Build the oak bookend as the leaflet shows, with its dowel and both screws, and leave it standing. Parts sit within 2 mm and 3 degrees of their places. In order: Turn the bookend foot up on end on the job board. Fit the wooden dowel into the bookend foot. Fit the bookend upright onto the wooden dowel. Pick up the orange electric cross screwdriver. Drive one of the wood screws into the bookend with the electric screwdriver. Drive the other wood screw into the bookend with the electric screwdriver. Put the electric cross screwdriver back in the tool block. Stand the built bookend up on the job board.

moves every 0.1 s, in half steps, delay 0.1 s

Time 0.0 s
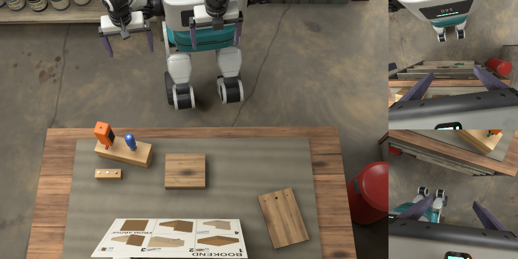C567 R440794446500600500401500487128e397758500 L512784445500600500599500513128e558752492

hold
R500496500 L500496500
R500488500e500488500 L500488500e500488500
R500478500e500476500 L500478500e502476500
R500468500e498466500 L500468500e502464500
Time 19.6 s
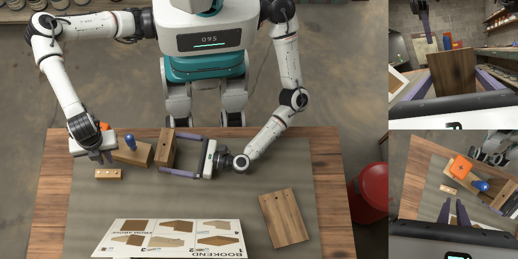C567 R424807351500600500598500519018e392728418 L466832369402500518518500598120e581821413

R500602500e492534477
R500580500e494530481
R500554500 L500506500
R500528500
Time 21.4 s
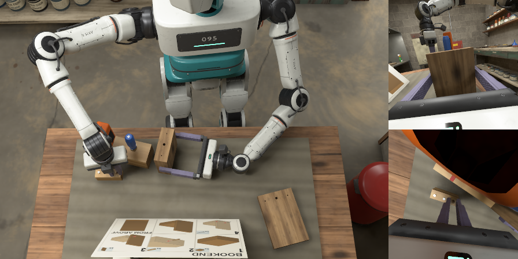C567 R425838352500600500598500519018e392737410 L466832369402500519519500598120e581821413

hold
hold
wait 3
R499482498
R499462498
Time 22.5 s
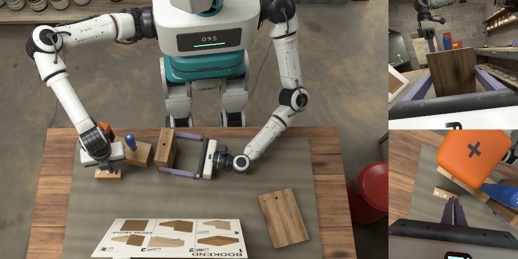C567 R425827351500600500598500519006e391733413 L466832369402500519519500598120e581821413

R571432488e541472482
R585442492e536490474
R589446504e527500474
R588444516e522498481
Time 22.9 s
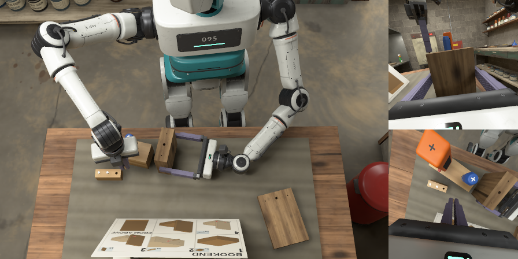C567 R440812350500600500598500519006e399728410 L466832369402500519519500598120e581821413

R581442531e520490491
R573444547e515488499
R568450561e509488504
R560466568e509482509
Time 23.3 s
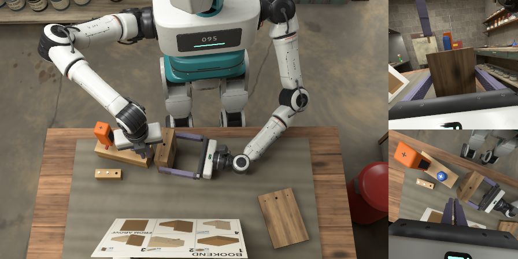C567 R458800356500600500598500519006e403726408 L466832369402500519519500598120e581821413

R541512555e505492502
R526558536e501508490
R511564517e500514487
R505544504e500512491
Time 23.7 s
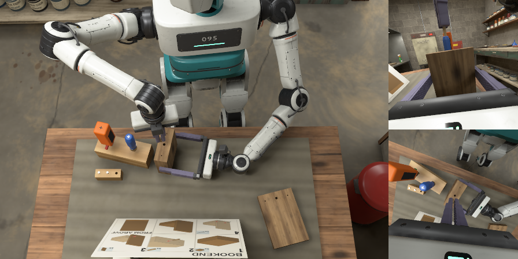C567 R468801368500600500598500519006e405725408 L466832369402500519519500598120e581821413

R500522500e498508496
hold
hold
hold
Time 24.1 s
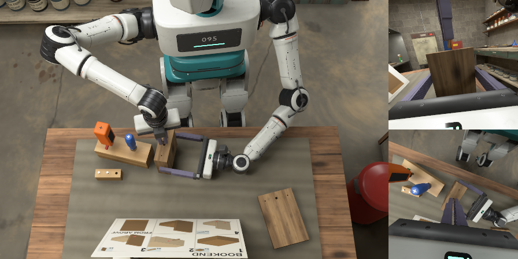C567 R468807369500600500598500519006e405726407 L466832369402500519519500598120e581821413

R501506497
R502512495
R502514495
R501512497
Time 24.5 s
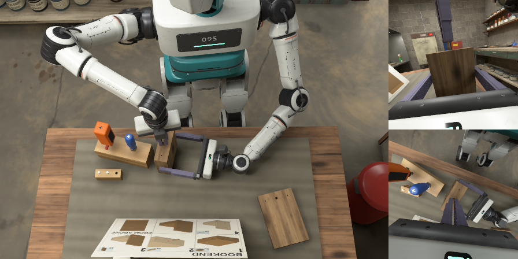C567 R468809368500600500598500519006e405727406 L466832369402500519519500598120e581821413

hold
hold
R500500500
R500492500
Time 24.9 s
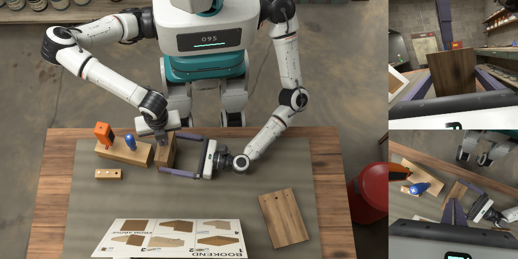C567 R468809368500600500598500519006e405727406 L466832369402500519519500598120e581821413

R500490500
hold
hold
hold
R499506498
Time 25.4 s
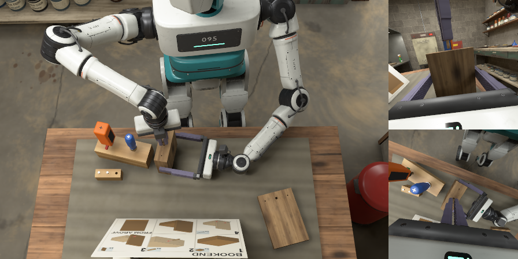C567 R468808368500600500598500519006e405726406 L466832369402500519519500598120e581821413

R498510496
R499512498
R502510499
R500510500
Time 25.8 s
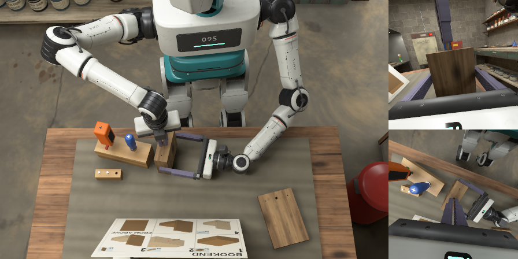C567 R468809368500600500598500519006e405727406 L466832369402500519519500598120e581821413

hold
hold
R500500500
R500492500
R500490500
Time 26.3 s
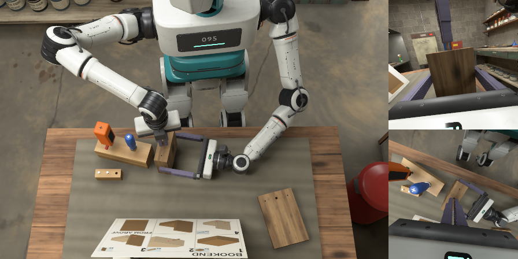C567 R468809368500600500598500519006e405726406 L466832369402500519519500598120e581821413

hold
hold
hold
R501506502
R502510504
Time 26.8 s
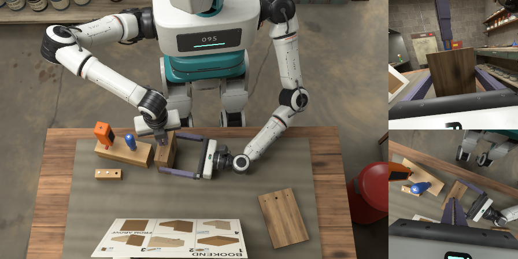C567 R468808368500600500598500519006e405726406 L466832369402500519519500598120e581821413

R502512504
R500510500
R500506500
R500504500
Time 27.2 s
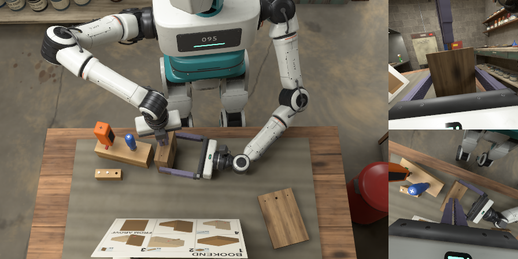C567 R468810368500600500598500519006e406726406 L466832369402500519519500598120e581821413

hold
hold
R500514500
R500524500e499512489
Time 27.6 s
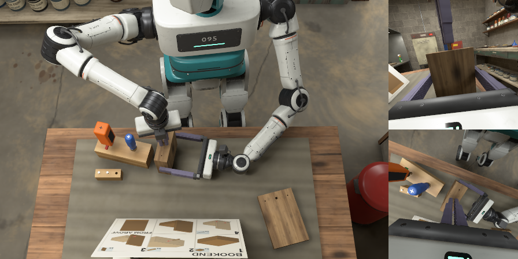C567 R468810368500600500598500519006e406726406 L466832369402500519519500598120e581821413

R500532500e498514488
R500534500e501512490
R500522500e502508495
R500510500
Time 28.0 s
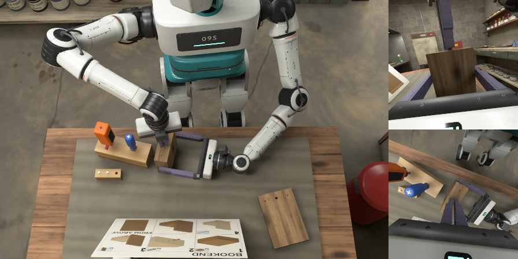C567 R468813368500600500598500519006e405728405 L466832369402500519519500598120e581821413

R502506499
hold
hold
R501506497
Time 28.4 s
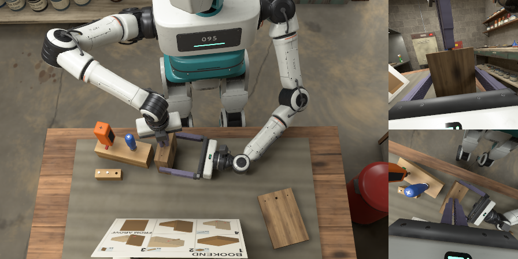C567 R468813369500600500598500519006e406728405 L466832369402499518518500598120e581821413

R500502500 L499500498500500500500
hold
hold
hold
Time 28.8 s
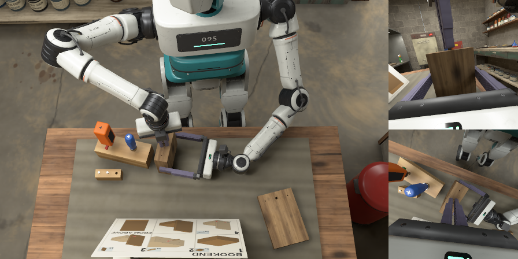C567 R468813368500600500598500519006e405728405 L466832369402499519519500598120e581821413

hold
hold
hold
hold
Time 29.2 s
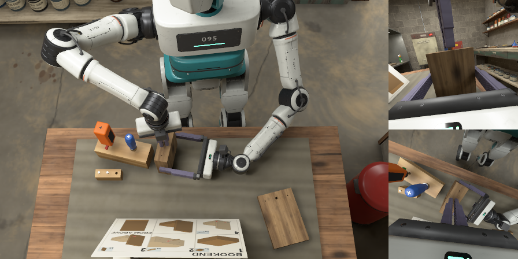C567 R468813369500600500598500519006e405727405 L466832369402499519519500598120e581821413

R499500498 L500500500
hold
hold
hold
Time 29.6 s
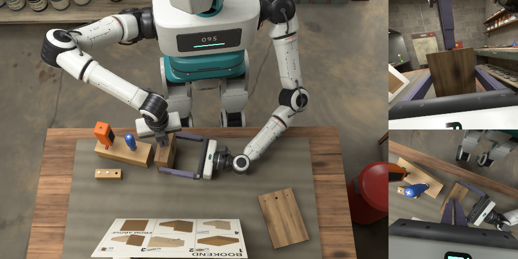C567 R468813369500600500598500519006e405728405 L466832369402499518518500598120e581821413

R502496499498500501524 L501502502500500500510
hold
hold
L500500500
hold
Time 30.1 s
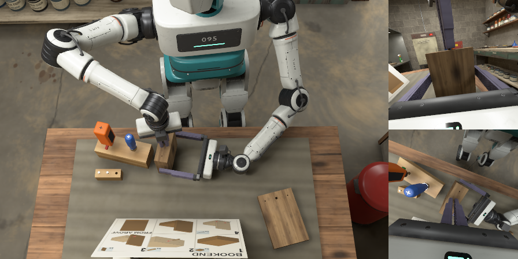C567 R468813368500600500598500519006e405728405 L466832369402499518518500598128e581821413

hold
R498500501 L502500499
R500490500 L514494497499500498500
R500478500 L531484494
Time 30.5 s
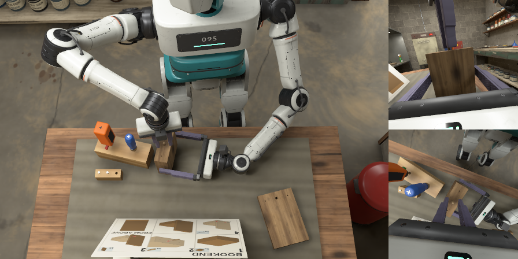C567 R468812368500600500598500519030e405727405 L466832369402499518518500598128e581821413

R502472499 L546472488
R500472500 L551466481
R500482500 L537476459e497490490
L520490441
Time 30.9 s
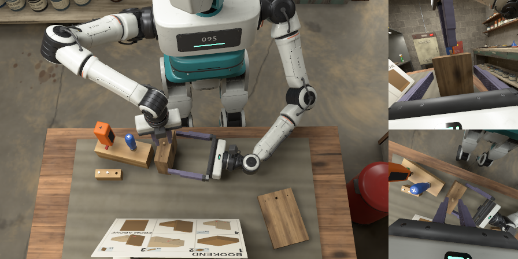C567 R469807368500600500598500519030e406725407 L475826366402500518518500598128e588818413

L509496445
L506498460
L501500481
R500500500 L499500494
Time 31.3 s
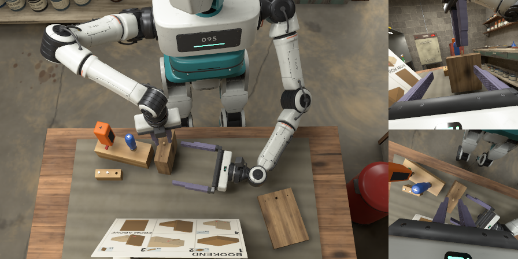C567 R468806368500600500598500519030e406725407 L479825355402500519519500598128e581815408

hold
hold
hold
B500500505
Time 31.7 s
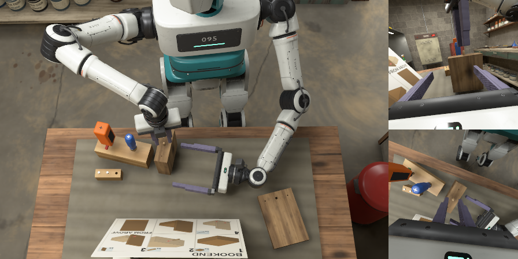C567 R468806368500600500598500519030e406725407 L478825354402500518518500598128e580815407

B500500514
B500500524
L502500499 B500500533
R502500499 L502500499 B500500542
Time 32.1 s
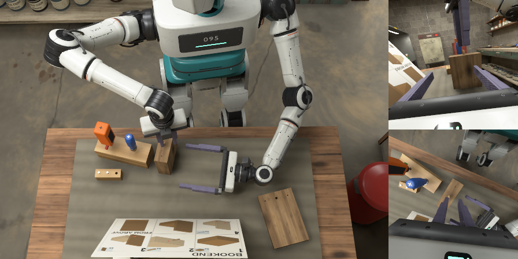C567 R474806367500600500597500524030e408725403 L485825353401500513513500599128e583815411

L502500499 B500500550
R503500501 B500500557
L503500501 B500500563
B500500569
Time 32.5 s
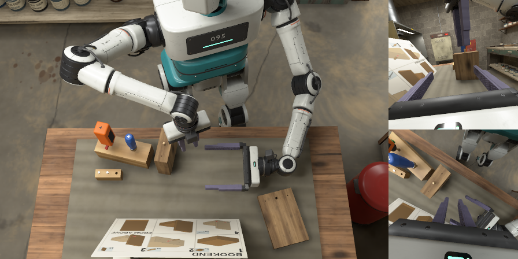C567 R492806363500600500592500539030e420725390 L505825352400500497497500600128e592815423

R502500499 B500500574
B500500577
L500500500 B500500578
B500500579
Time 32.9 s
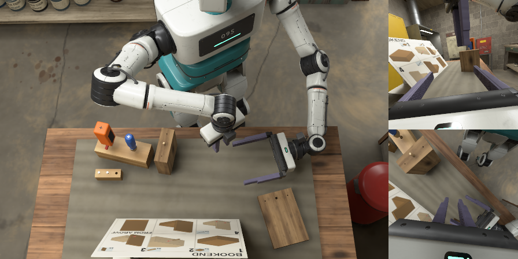C567 R518806364500600500581500559030e442725373 L533825356403500474474500597128e601815445

B500500579
B500500577
B500500574
B500500570
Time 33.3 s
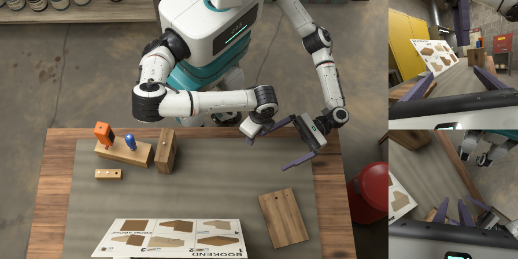C567 R545806371500600500564500577030e468725362 L561825366412500452452500588128e606815469

B500500564
B500500558
R498500499 B500500551
B500500543
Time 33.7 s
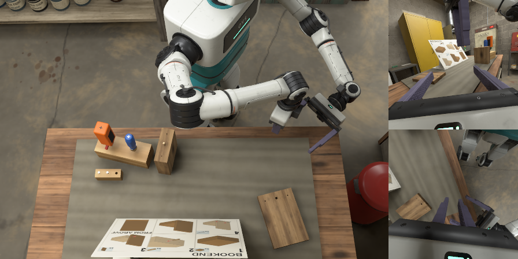C567 R564806381500600500548500588030e492725357 L581825380423500436436500577128e605815490

L498500499 B500500534
B500500525
R498500499 B500500516
L497500496
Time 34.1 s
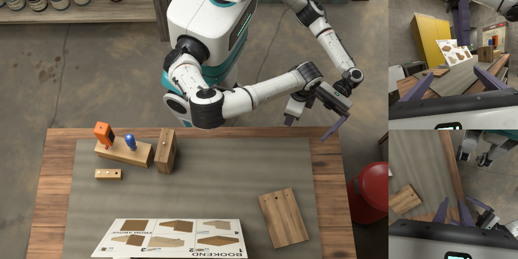C567 R573806387500600500540500592030e505725357 L590825388430500429429500570128e603815501

R499500497
hold
hold
hold
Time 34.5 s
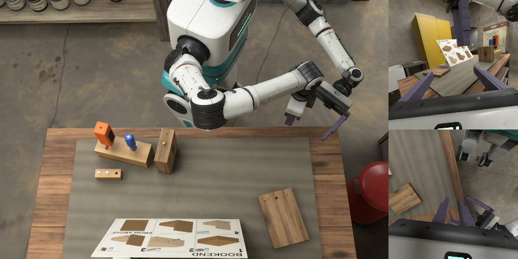C567 R573806387500600500539500592030e505725356 L590825387430500429429500570128e602815501

R498508478500510500540 L500500500
R493518453500520500540
R488530428500530500540
R486536409500540500540
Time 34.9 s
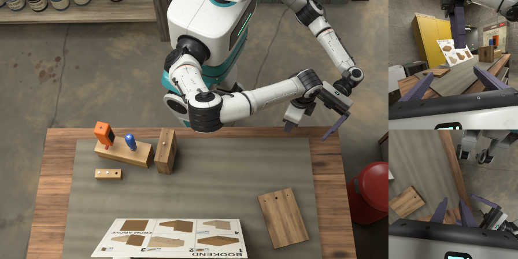C567 R572809380500600500549500587047e504726355 L590825387430500429429500570128e602815502

R486540401500544500540e467532472
R485542398500544500540e471536474
R484542397498544499540e475532478
R485540398498544499519e480528483
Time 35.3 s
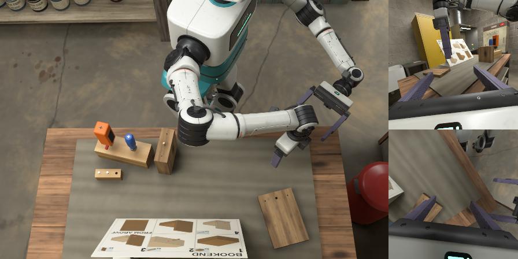C567 R568818358500600501575500567119e497733349 L590825387430500429429500570128e602815502

R485542398500544500500e488528485
R486546401497544501500e496528487
R487554408497540501500
R489560422498534499500
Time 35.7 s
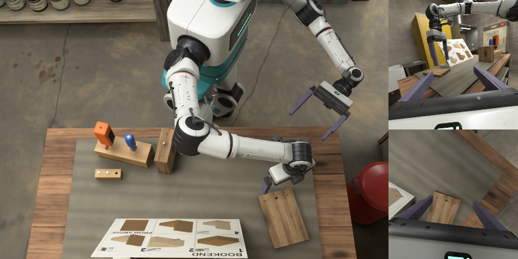C567 R565828336500600500592500538128e494740345 L590825387430500429429500570128e602815502

R493560449498522499500
R498550478498510499500
R500528496
R500508500
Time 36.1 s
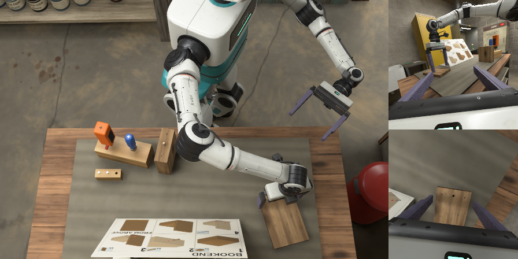C567 R564840327500600500597500524128e496745344 L590825387430500429429500570128e602815502

hold
R502500501500500500500
hold
R500502500
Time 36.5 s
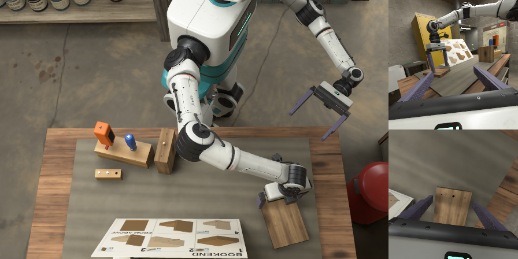C567 R564840327500600500597500525128e496745344 L590825387430500429429500570128e602815502

R498520499
R497538501500502500500
R498542499e515504501
R500534500e514500503
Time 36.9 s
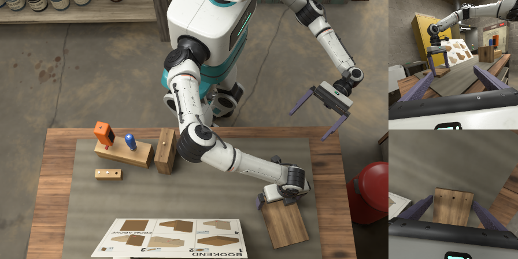C567 R564846327500600500597500524128e497747343 L590825387430500429429500570128e602815502

R500518500
hold
R500500500
R500500500500500500472
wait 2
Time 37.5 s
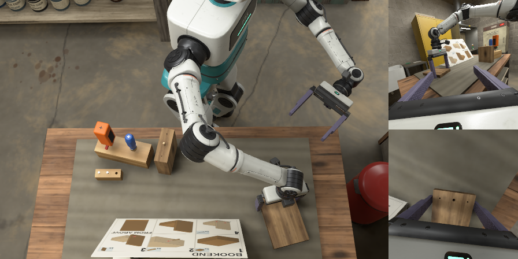C567 R563849327500600500597500524128e499747343 L590825387430500429429500570128e602815502

hold
hold
hold
hold
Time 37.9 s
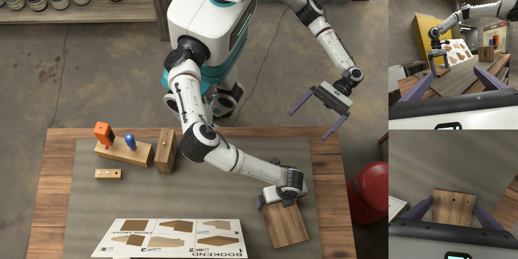C567 R563849327500600500597500524120e499747344 L590825387430500429429500570128e602815502

hold
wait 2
R502478501
R503456504
R511432517
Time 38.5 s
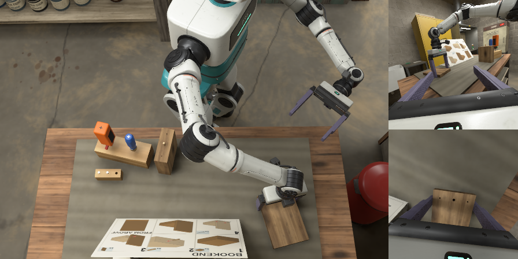C567 R563849327500600500597500524120e499746344 L590825387430500429429500570128e602815502

R516418533
R525412547
R531416557
R533420562e514462521
